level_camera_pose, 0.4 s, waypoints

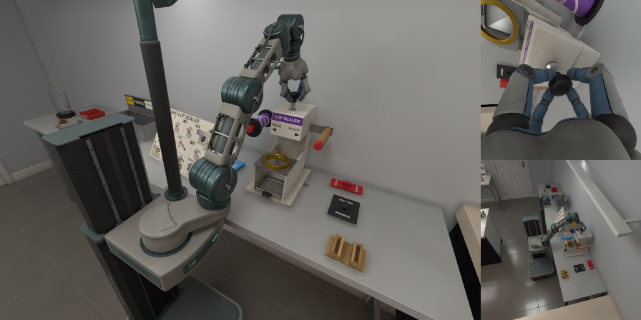R 228 224 895, 27 91 32, 72 -41 56, 33, tips 0 -25 157, 28 0 158, 0 27 157, -29 0 157. Base. Camera 647, 1 52 86, 100 -2 0
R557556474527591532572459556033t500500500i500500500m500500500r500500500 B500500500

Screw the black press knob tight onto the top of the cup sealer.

R557556474527591533596472498017t500511495i484500493m500486495r514500495
